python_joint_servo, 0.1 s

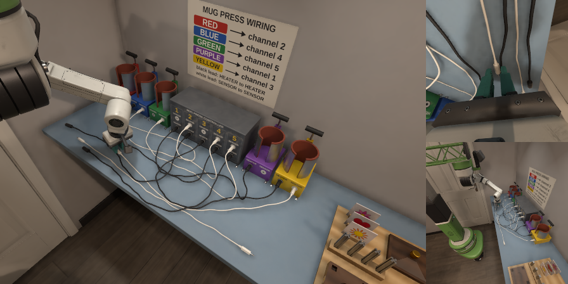R joints -80 77 127 113 -44 -76 -131, 613 205 31, 6 34 -94, -99 17 0, 19. Torso joints 528. Base. Camera 228 -443 736, 63 36 -69, 55 -83 8
arm.servo_j([-1.390, 1.342, 2.215, 1.971, -0.766, -1.320, -2.287])
arm.gripper.move(0.019)
torso.move(0.528)
base.move(0.000, 0.000, 0.000)

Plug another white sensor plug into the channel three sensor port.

arm.servo_j([-1.380, 1.328, 2.220, 1.948, -0.758, -1.310, -2.286])
torso.move(0.527)
